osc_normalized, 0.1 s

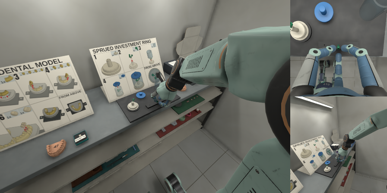R 416 -133 48, 45 1 -89, -44 -87 -23, 17, tips 0 -16 147, 14 8 147, -14 8 147. Base. Camera 79 165 462, 64 -40 -66, -53 -85 0

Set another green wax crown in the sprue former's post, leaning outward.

[0.004, 0.001, -0.013, 0.000, 0.000, 0.000, 0.76, 0.000, 0.000, 0.000, 0.000, 0.000, 0.000, 0.000, 0.000, 0.000, 0.000, 0.000, 0.000]
